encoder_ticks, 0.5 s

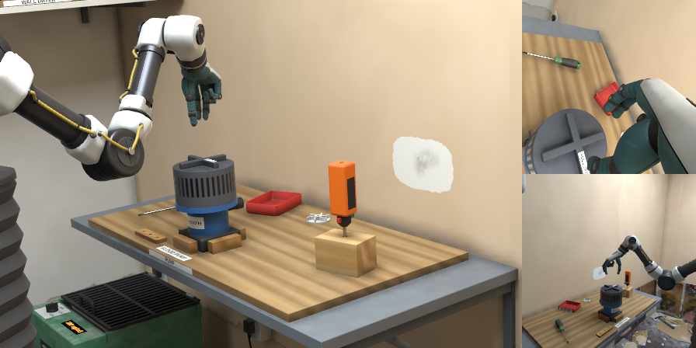R joints 42 16 99 26 -104 -7, 566 -291 319, 0 0 -100, 96 27 0, 60, tips 15 10 124, 23 84 125, 6 84 125, -10 40 67, -21 39 60. Torso joints 449. Base. Camera -1123 -1270 640, 87 43 -23, 43 -90 -7
2523,2235,3179,2348,864,1964,60,15,10,124,23,84,125,6,84,125,-10,40,67,-21,39,60,449,0,0,2048

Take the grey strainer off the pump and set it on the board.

2452,2231,3148,2341,960,1935,52,15,14,124,23,81,125,6,82,125,-10,39,66,-20,39,60,449,0,0,2048
